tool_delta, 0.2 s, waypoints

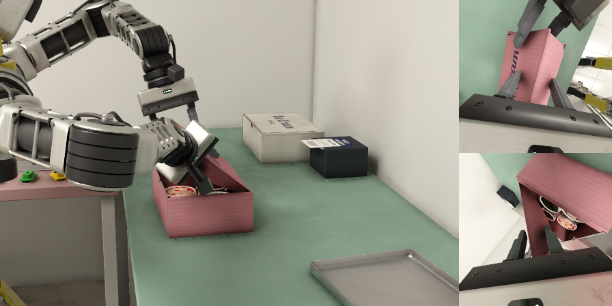R -45 381 1339, 31 43 85, -64 76 -14, 37. L -94 358 1395, 29 94 -20, -94 24 -25, 60. Base. Camera 519, 0 26 97, 100 0 0

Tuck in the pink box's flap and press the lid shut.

R526511469499498499510 L500499500500500500499
